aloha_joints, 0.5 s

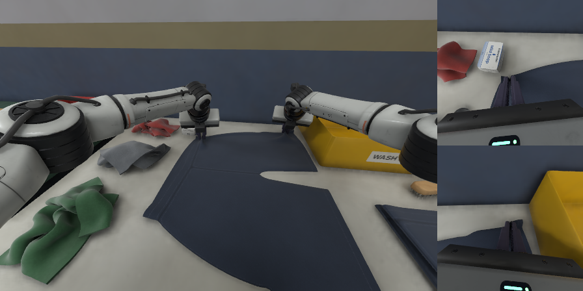R joints 97 20 -108 42 -106 55 -127, 794 -296 21, 62 -23 -75, -34 -94 0, 6. L joints 99 3 -106 46 80 -62 54, 744 71 20, 57 5 -82, 9 -100 0, 7. Torso joints 205. Base. Head 0 34. Camera 158 0 372, 83 0 -57, 0 -100 0
[1.726, 0.055, -1.850, 0.799, 1.394, -1.089, 0.937, 0.06, 1.688, 0.342, -1.881, 0.740, -1.856, 0.962, -2.219, 0.04, 0.205, 0.000, 0.000, 0.000, 0.001, 0.600]

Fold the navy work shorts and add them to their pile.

[1.783, 0.064, -1.878, 0.855, 1.435, -1.118, 0.971, 0.06, 1.754, 0.372, -1.880, 0.854, -1.859, 1.031, -2.174, 0.00, 0.204, 0.000, 0.000, 0.000, 0.003, 0.600]
